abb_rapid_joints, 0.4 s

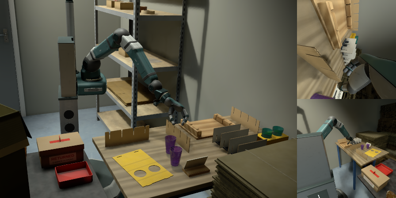R joints 56 47 91 -16 -62, 450 -608 114, -14 -74 -66, 98 -18 0, 32, tips 15 23 124, 21 70 126, 4 70 125. Torso joints 612. Base. Camera -93 -1954 760, 25 91 -34, 97 -25 4
MoveAbsJ [55.5,46.6,91.2,-16.1,-62.3], vmax, fine, tool0;
g_MoveTo 32.0;
Set_thumb [15.3,23.3,124.4];
Set_index [21.0,70.5,125.6];
Set_middle [4.2,70.0,125.4];
Set_torso [611.6];
Set_base [0.0,0.0,0.0];

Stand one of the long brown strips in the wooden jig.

MoveAbsJ [55.4,50.3,90.5,-19.1,-62.2], vmax, fine, tool0;
g_MoveTo 32.5;
Set_thumb [15.2,23.3,124.4];
Set_index [21.0,70.5,125.5];
Set_base [-0.1,0.0,0.0];
